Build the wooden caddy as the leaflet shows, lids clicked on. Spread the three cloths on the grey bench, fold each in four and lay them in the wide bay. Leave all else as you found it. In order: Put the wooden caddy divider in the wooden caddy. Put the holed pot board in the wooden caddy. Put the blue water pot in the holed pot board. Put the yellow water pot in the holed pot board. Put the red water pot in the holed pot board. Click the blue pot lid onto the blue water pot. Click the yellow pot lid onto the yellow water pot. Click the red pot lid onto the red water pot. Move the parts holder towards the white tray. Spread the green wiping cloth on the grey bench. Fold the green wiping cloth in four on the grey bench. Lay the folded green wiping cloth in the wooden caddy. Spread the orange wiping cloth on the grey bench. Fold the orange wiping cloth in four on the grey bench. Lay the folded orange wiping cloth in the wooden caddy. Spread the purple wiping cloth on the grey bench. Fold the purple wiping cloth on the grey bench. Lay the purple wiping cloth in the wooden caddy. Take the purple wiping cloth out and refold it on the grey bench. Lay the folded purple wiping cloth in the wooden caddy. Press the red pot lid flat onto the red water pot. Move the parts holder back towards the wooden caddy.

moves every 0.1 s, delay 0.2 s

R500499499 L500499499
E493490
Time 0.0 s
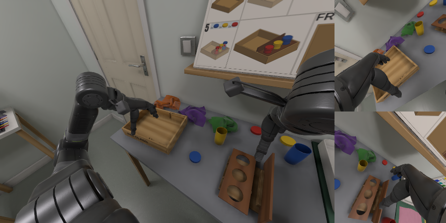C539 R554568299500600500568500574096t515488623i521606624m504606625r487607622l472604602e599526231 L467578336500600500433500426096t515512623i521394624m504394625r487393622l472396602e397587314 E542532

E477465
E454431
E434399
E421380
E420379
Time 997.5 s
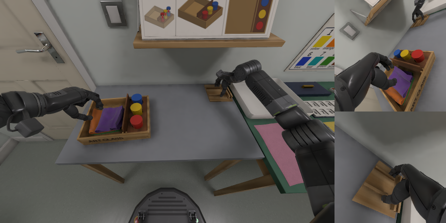C551 R577615387500600500498500600069t515506624i523590625m506590625r490541558l478541552e602578288 L432581318512597523452526416032t515477625i524430625m506429625r490460566l479460559e360548231 E500542

R499493498
R499493498
R499494498
hold
hold
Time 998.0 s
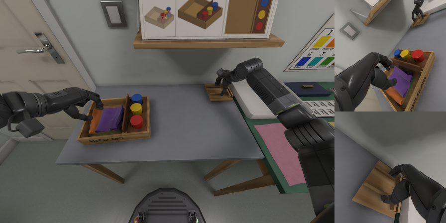C551 R577613386500600500498500600069t515506624i523590625m506590625r490542556l478542551e603576288 L432581318512597523452526416032t515477625i524430625m506429625r490460566l479460559e360548232 E500542

R500498499
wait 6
R496498493
R492498486
R489497479
R487497474
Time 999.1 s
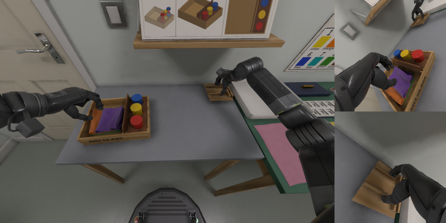C551 R575612384500600500498500600069t515506624i523590625m506590625r490542556l478542551e603576287 L432581318512597523452526416032t515477625i524430625m506429625r490460566l479460559e360548231 E500542

R485497472
R485498471
R485498472
R485498471
R486498471
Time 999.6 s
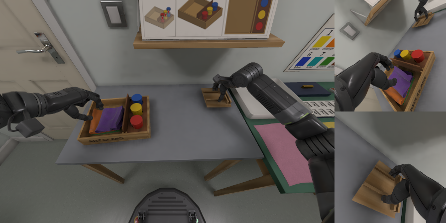C551 R568611371500600501498499600069t515506624i523590625m506590625r490542556l478542551e609579281 L432581319512597523452526416032t515477625i524430625m506429625r490460566l479460559e360548232 E500542

R487498471
R487499470499499500500e509499490
R486499470e508498491
R487499470
R487499470
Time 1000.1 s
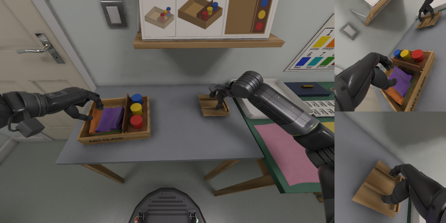C551 R561611357500600501498499600069t515506624i523590625m506590625r490542556l478542551e613580275 L432581319512597522452526416032t515477625i524430625m506429625r490460566l479460559e360549232 E500542

R488499470
R487500470
R488500470
R488500470
R488501471
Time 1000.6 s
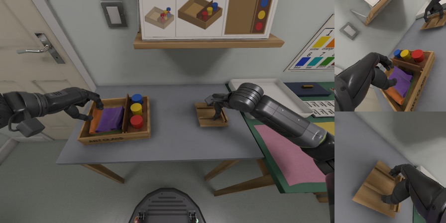C551 R554612343500600500498500600069t515506624i523590625m506590625r490542556l478542551e616581271 L432581319512597523452526416032t515477625i524430625m506429625r490460566l479460559e360549232 E500542

R488501473
R491503479
R494504485
hold
R499500497
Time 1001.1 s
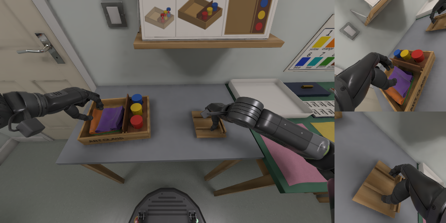C551 R548613329500600500498500600069t515506624i523590625m506590625r490542556l478542551e618583268 L432581319512597523452526416032t515477625i524430625m506429625r490460566l479460559e360549232 E500542

Rt500522498i500489500r499501500
hold
hold
hold
R501499500
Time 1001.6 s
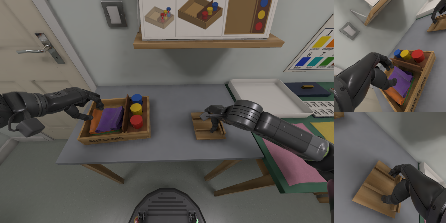C551 R547614327500600500498500600069t515506624i524590625m507590625r490543556l478542550e617583268 L432581319512597523452526416032t515477625i524430625m506429625r490460566l479461559e360549232 E500542

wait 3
R500500500
R500502500
R500503499
R501502499
hold
R501500500
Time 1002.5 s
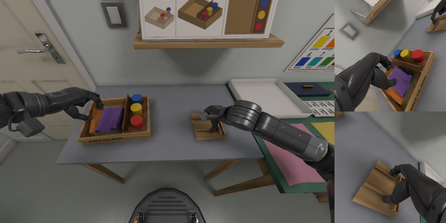C551 R547615328500600500497500600069t515506624i524590625m507590625r490543556l478542550e617584268 L432581319512597523452526416032t515477625i524430625m506429625r490460566l479460559e360549232 E500542

R500501500
R500501500
R500501499t502522498i499489500
R500499499
hold
hold
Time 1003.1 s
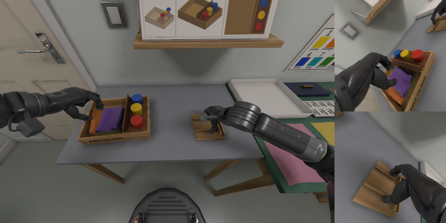C551 R548616328500600500498500600069t515506624i524590625m507590625r490543556l478542550e617584267 L432581319512597523452526416032t515477625i524430625m506429625r490460566l479460559e360549232 E500542

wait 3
Rt501511500i499495501m500494500
Rt501500500i500499500m500499500
Rt500499500i500501500m500501500
Rt500499500i500502500m500502500
Rt500499500i500502500m500502500
Rt500498500i500503500m500503500
Rt500491500i500507500m500508500r500499504l500498503
Rt500491500l500499503
Rm500504500r501497504l501498506
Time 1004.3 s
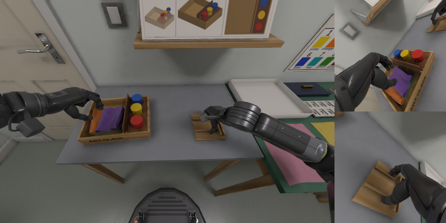C551 R547616328500600500497500600075t515503624i524593625m507593625r490543556l478542550e617584267 L432581319512597523452526416032t515477625i524430625m506429625r490460566l479460559e360549232 E500542

Rr500499505l501499503
Rr500499505
Rr500500504l500500502
hold
hold
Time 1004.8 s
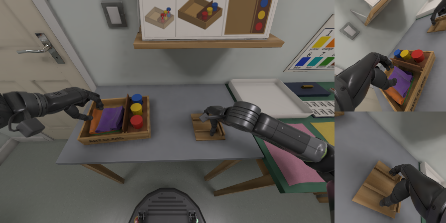C551 R547616328500600500497500600091t515494624i524599625m507600625r490540564l478539556e617584267 L432581319512597523452526416032t515477625i524430625m506429625r490460566l479460559e360549232 E500542

Rr500500501l500500502
hold
Rl501500501
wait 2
R501494500t500495499i500505500m499506500 L500495499t500506500i500494500m500495500
R501487500t500494499i500506499m499507500 L499491499t500511500i500489500m500489500
R501480499i500505499 L497487499t500516500i500485500m500485500
R500476499 L496485498t500517500i500483500m500483500
R502474499501500500500 L495485498499498500500t500517500i500483500m500483500
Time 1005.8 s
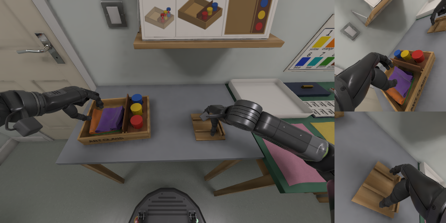C551 R548613328500600500497500600096t515489623i524604625m506605626r490540566l479539559e617583268 L432580319512597523452526416043t515482625i524424625m506424625r490460566l479460559e360548232 E500542

R504474498503500500500 L494486498499497500500t500517499i500484500m500483500
R507474497504501500500 L493487498499496501500t500513498m500486500
R509474496503501501500 L492487498499496501500i500494499m500492500
R511476495503501501500 L491488498499497501500
R512478495503501500500 L489488499498497501500
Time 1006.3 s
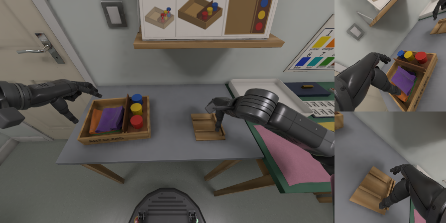C551 R549602327500600503498497600096t515488623i524606624m506606626r490540566l479539559e618579270 L430574318512597522455525414094t515507624i524398625m507399625r490460566l479460559e360547230 E500542

R513480495503502500500 L489488499498496500500t500501500
R514480496503502500500 L488489499499496500500
R516482496502502500500 L487490498499496501500
R517482495502502500500 L485490498499496501500
R518483495503502500500 L485491498498496500500
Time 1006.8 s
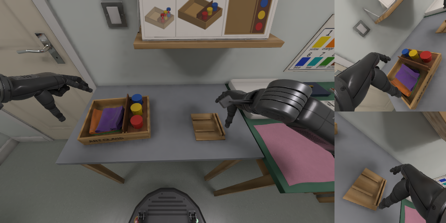C551 R554591325500600508500492600096t515488623i524606624m506606626r490540566l479539559e623573266 L424568317510598520460522411096t515512623i524395625m507394625r490460566l479460559e360545228 E500542

R520484495503502500500 L483491499499497501500
R522485494503502500500 L482492499499497501500
R523486494502502500500 L481493499499496501500
R525487494502503500500 L480494499499496500500
R525488494502503500500 L481495499498496500500
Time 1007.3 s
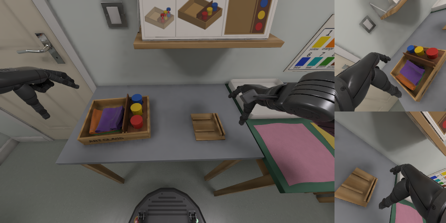C551 R565582323500599514504486599096t515488623i524606624m506606626r490540566l479539559e629566257 L415563317507598518466520408096t515512623i524395625m507394625r490460566l479461559e360541223 E500542

R521491495502502500500 L483497499
R515494497 L488498499499498501500
R508497499501500500500 L493499500
hold
hold
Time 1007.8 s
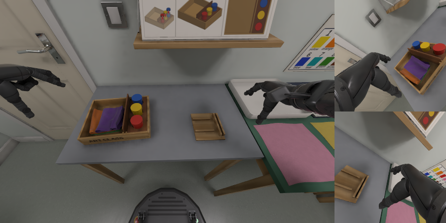C551 R575577320501599517508483598096t515488623i524606624m506606626r490540566l479539559e634558243 L406561317505598517472518406096t515512623i524395625m507394625r490460566l479460559e361537219 E500542

hold
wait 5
R501500501 L500500501
hold
hold
R500500500
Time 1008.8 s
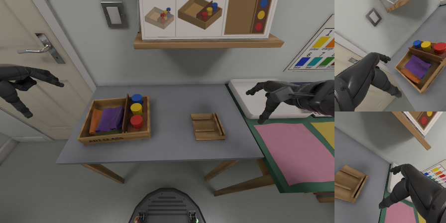C551 R576576320501598518508482598096t515488623i524606624m506606626r490540566l479539559e634557241 L405561317505599517472517406096t515512623i524395625m507394625r490460566l479460559e361537218 E500542

hold
hold
hold
hold
hold
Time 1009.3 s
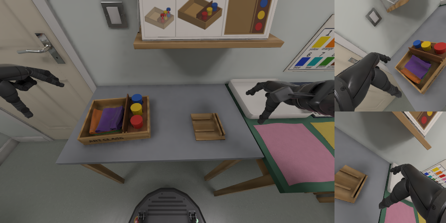C551 R576576321501598518508482598096t515488623i524606624m506606626r490540566l479539559e634557241 L405561317505599517472517406096t515512623i524395625m507394625r490460566l479460559e361537219 E500542

hold
hold
hold
hold
hold
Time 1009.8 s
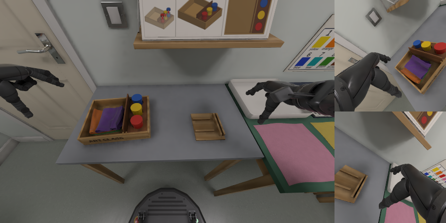C551 R576576321501598518508482598096t515488623i524606624m506606626r490540566l479539559e634557241 L405561317505599517472517406096t515512623i524395625m507394625r490460566l479460559e361537219 E500542

done
